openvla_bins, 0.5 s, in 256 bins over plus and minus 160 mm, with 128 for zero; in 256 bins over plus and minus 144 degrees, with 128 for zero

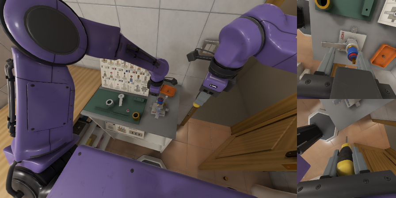R 194 -3 366, 0 58 81, 55 -68 49, 30. L 41 -13 599, 0 58 82, 25 -79 56, 52. Base. Head 14 54. Camera 654, 0 -58 -81

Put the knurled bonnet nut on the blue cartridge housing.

128 128 128 128 128 128 55 56 185 144 128 128 128 142 128 128 128 128 128
